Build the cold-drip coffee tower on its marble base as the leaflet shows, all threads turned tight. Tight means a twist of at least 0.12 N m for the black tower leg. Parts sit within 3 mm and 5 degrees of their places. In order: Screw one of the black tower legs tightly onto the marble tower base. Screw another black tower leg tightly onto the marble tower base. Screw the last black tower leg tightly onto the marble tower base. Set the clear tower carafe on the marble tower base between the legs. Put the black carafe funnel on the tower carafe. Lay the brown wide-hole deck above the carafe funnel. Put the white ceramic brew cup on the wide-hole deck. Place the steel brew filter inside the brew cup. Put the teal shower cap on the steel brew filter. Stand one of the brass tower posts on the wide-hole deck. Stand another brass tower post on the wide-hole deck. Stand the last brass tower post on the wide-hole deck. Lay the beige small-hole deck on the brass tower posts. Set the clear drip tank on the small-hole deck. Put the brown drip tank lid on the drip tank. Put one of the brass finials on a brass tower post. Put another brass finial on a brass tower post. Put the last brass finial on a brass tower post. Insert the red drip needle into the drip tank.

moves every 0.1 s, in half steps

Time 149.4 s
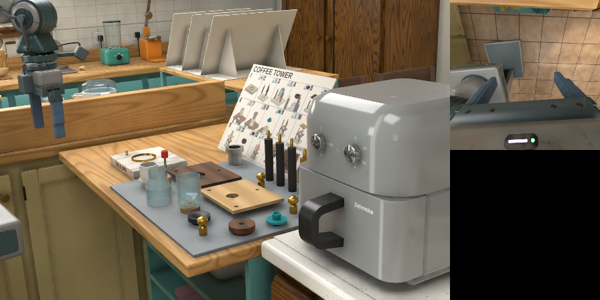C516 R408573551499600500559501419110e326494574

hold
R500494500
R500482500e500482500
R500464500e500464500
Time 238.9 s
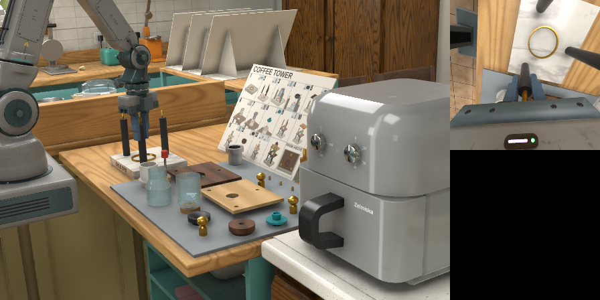C516 R438608661499600500565501576021e397481623

hold
hold
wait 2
R501500499500542500500
R501500499500584500500
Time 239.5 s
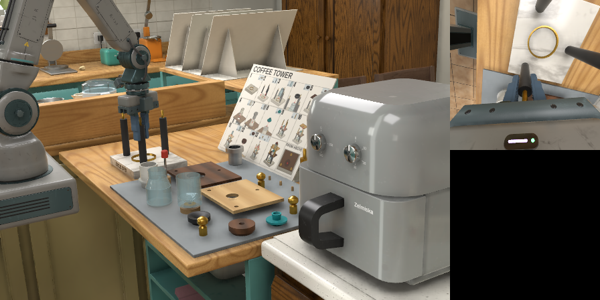C516 R438608661499600500571501570021e397481624

R501500499499608499500
R501500499499610499500
R501500499499610499500
R499500499499610499500
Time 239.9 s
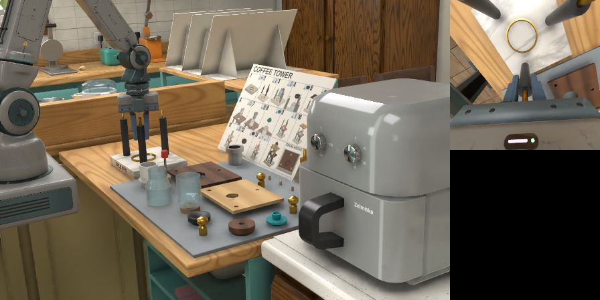C516 R438608661499600500600501502021e395481626

R499500499499610499500
R499500499499610501500
R499500499499610501500
R499500499497610500500e483504523
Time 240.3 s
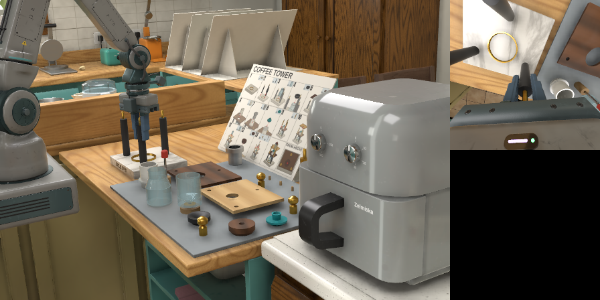C516 R438608661499600500574500432021e392481629

R499500499499610501500
R499500499499610501500
R497500500499610501500
R497500500499610501500
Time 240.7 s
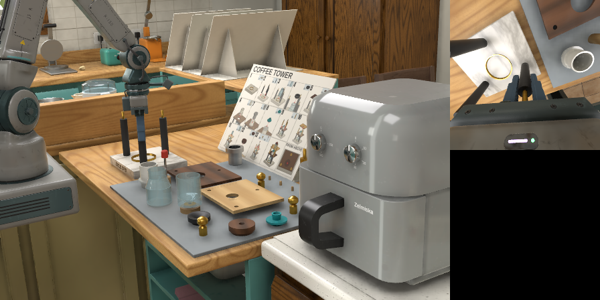C516 R438608661499600500506500400021e389482632

R497500500499610501500
R497500500499610501500
R497500500499610501500e481508529
R497500500500610503500
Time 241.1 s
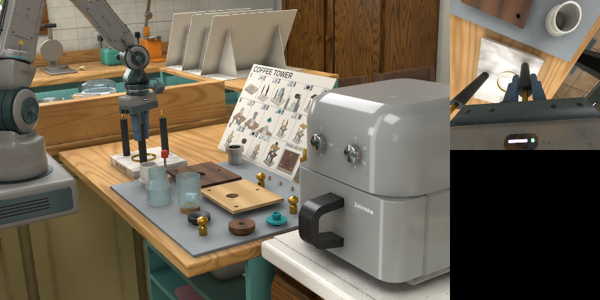C516 R438608661500600500435499424021e386482636

R496500501500610503500
R496500501500610503500
R496500501500610503500
R497500503500610503500
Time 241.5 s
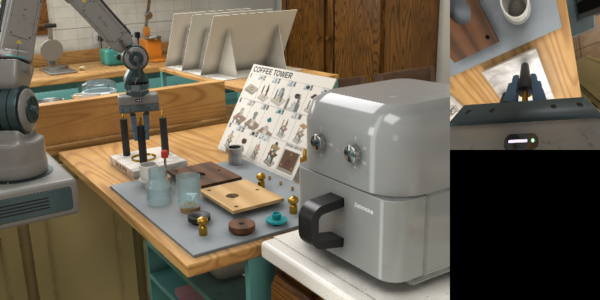C516 R438608661500600500400500490021e382484641

R497500503500610503500e474518539
R497500503500604503500
R497500503500568503500
R497500503500528503500
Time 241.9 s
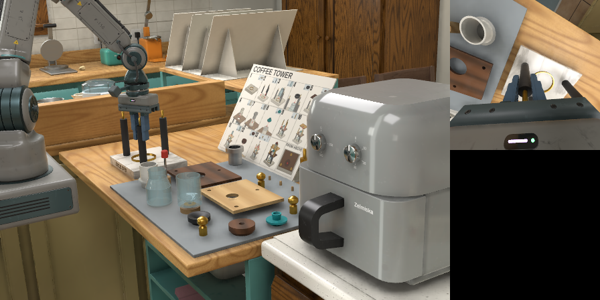C516 R438608661500600500416500554021e377487648

hold
hold
R499502501500494503510
R499502501500484503500
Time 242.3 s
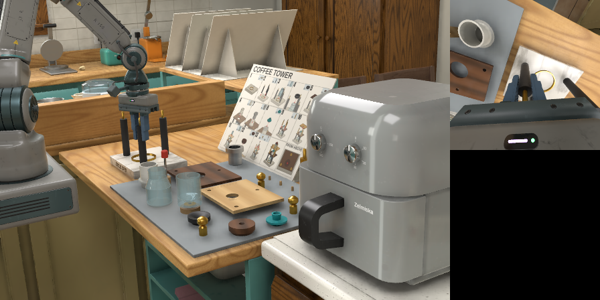C516 R438608661499600500417500555026e377487648

R500502500500446503500
R501500499501410501500
R501500499503388500500
R500500500501384499500
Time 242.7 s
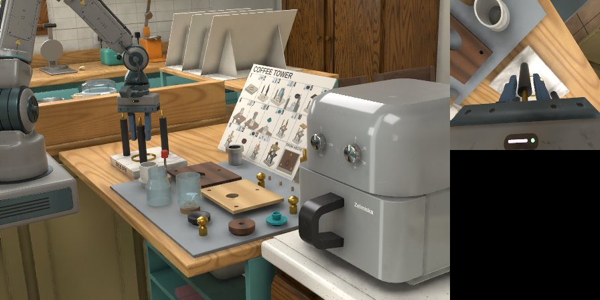C516 R438608661499600500400499506031e381485643

R500498500500382500500
R500498500500382500500
R501500499501384501500
R500500500501384501500
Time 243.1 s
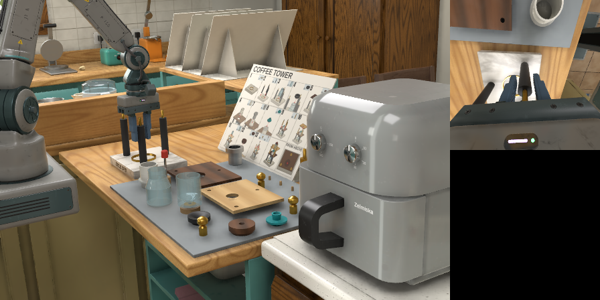C516 R438608661499600499427499431031e386483637

R500500500500384500500
R500498500500384500500
R499500499500384500500
R501500499501384501500
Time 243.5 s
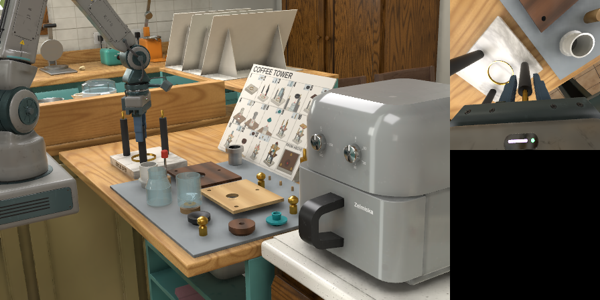C516 R438608661499600499500499400031e389482633

R500500500501382501500
R500498500501384501500
R500498500500384500500
R500500500500384500500
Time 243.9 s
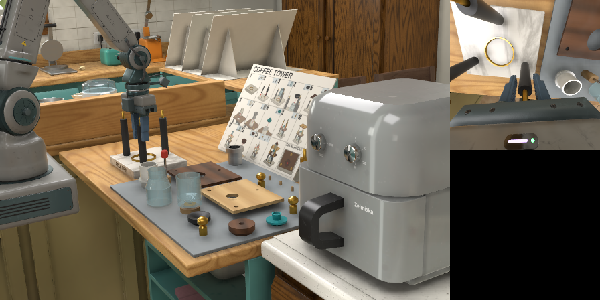C516 R438608661499600499572500431031e393481629

R500500500500382500500
R500500500500382500500
R500500500501384501500
R500500500501384501500e510500490
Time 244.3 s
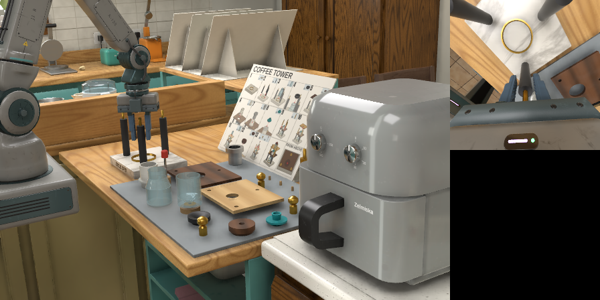C516 R437608661499600499600501505031e395481626

R501500499500384500500
R500500500500384500500
R500500500500384500500
R500500500501382501500
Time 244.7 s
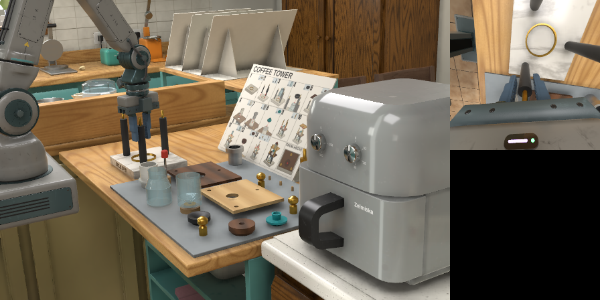C516 R438608661499600499565501576031e397481623

R500500500501382501500
R500498500500390500469
R500498500500426500500
R500500500500472500500
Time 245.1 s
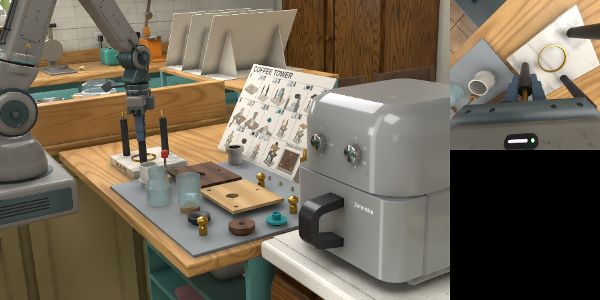C516 R438608661499600499499501600021e400481620

R500500500500534500500
R500500500500586500500
R500500500500614500500
R500500500500618500500
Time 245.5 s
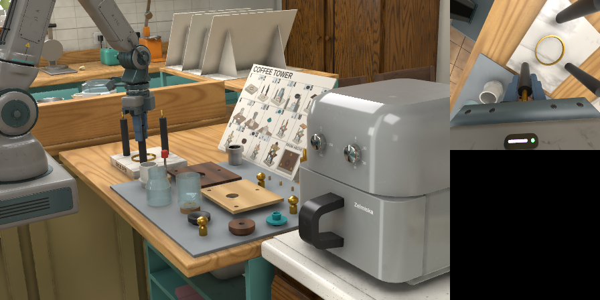C516 R438608661499600499543501590021e399481622

R500500500500618500500
R500500500500618500500
R500500500499618499500e482500522
R500500500499618499500
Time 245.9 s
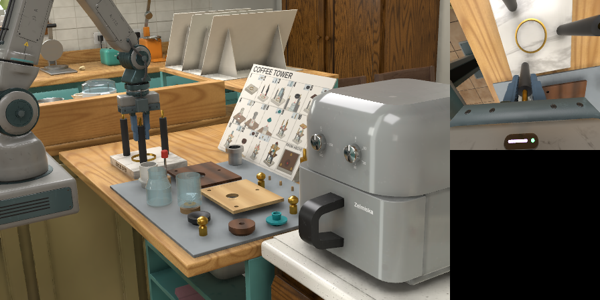C516 R438608661499600500595501530021e396481625

R500500500499620499500
R500500500499620499500
R500500500499618499500
R499500499497618500500
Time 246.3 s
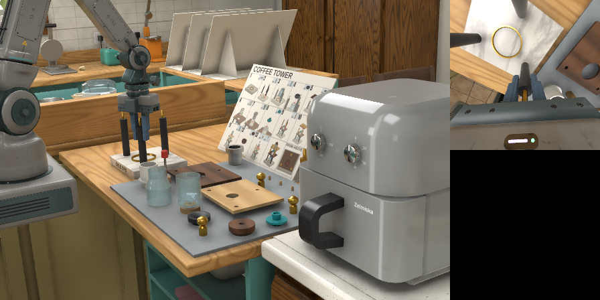C516 R438608661499600500587501450021e393481628

R499500499499618501500
R499502499499618501500
R499502499499618501500e482506524
R499502499499618501500
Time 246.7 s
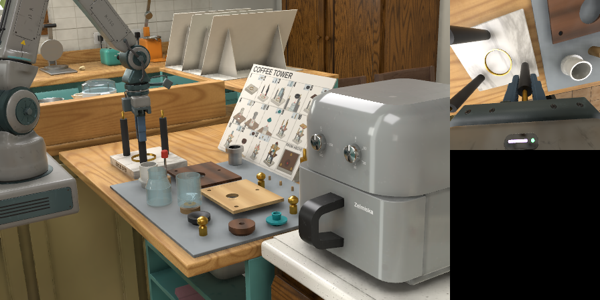C516 R438608661499600500523500403021e390481631

R499502499499618501500
R499502499499618501500
R499502499499620501500
R499502499499620501500
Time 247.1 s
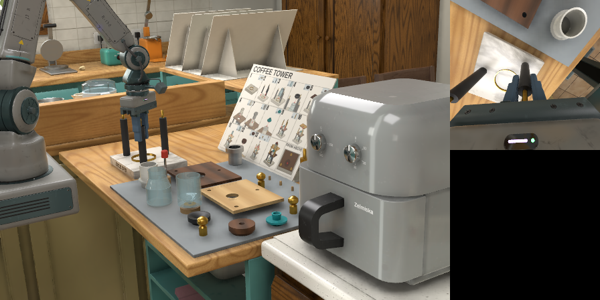C516 R438608661500600500444500417021e386482636

R499502499499618501500
R497502500499618501500e479512536
R497502500500618503500
R497502500500618503500
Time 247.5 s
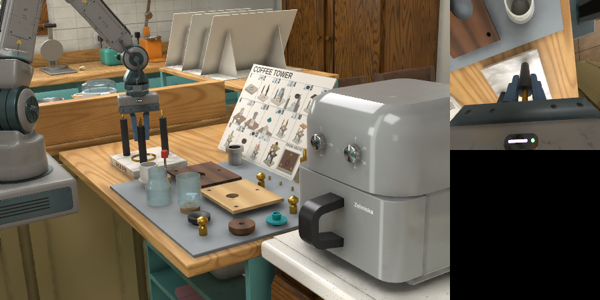C516 R438608661500600500401500485021e382484641

R497502500500618503500
R497502500500612503500
R497502500500574503500
hold
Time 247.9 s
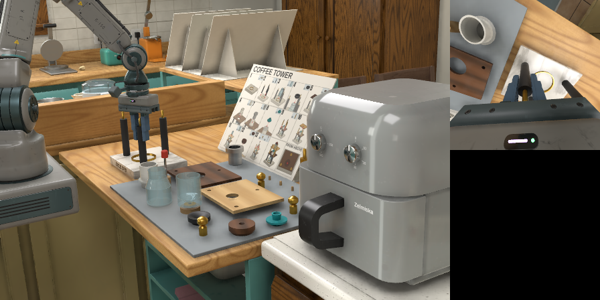C516 R438608661500600500416500554021e378487647

hold
hold
R499502499500496503510
R499502499500484503500
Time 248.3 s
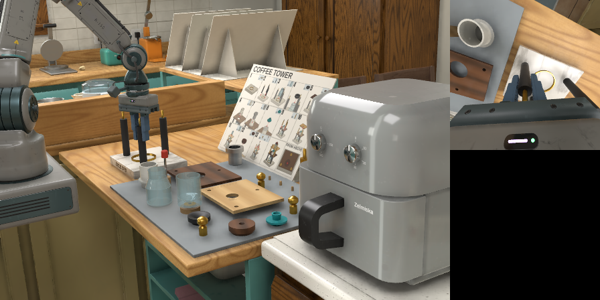C516 R438608661499600500417500555031e378487648

R500502500500448503500
R500500500501410501500
R501500499500388500500
R501498499500382500500
